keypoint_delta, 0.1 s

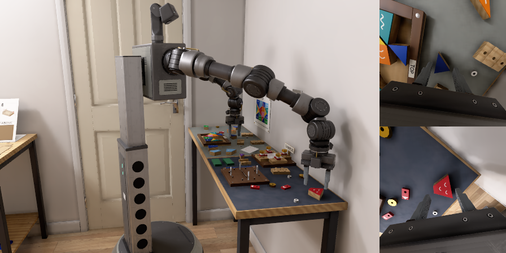R 474 474 1028, 0 100 -1, 82 0 -57, 61. L 286 497 1841, 0 100 0, 98 0 20, 49. Base. Camera 527, 0 23 97, 100 1 0

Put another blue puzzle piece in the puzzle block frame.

R500500500 L499501500502499500502499500 B500500500
